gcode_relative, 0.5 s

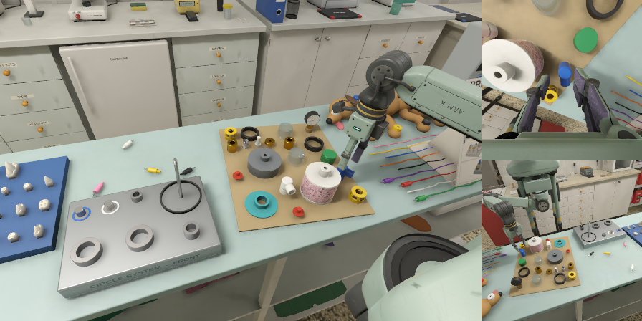R 595 -190 88, 0 1 -100, 50 -86 -1, 44. Base. Camera 192 255 558, 68 -24 -69, -28 -96 5

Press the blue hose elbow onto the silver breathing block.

G91 G1 X7.6 Y-2.9 Z-30.2 A-0.2 B-0.2 C3.6 S43.6
